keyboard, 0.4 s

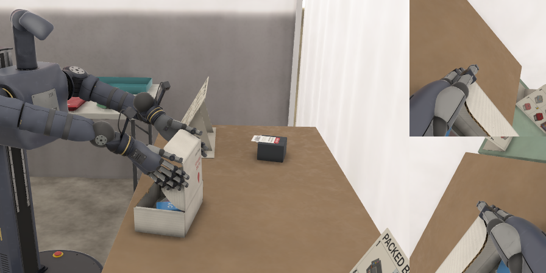R -93 505 1284, 61 24 76, 57 53 -63, 30, tips 56 104 75, 27 143 97, 5 153 102, -17 146 96, -40 124 84. L -69 503 1379, 22 25 -94, -79 -52 -32, 30, tips 56 -104 74, 27 -144 97, 5 -154 102, -17 -146 96, -40 -123 85. Base. Camera 1516, 0 33 94, 100 -1 0

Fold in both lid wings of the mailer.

R> a29 f12 w6 q1 l2 index 0 -1 1 middle 0 1 -1 ring 0 0 1 little 1 -2 1 L> a29 f13 w6 l2 x1 middle 0 -2 -2 little 0 0 -1
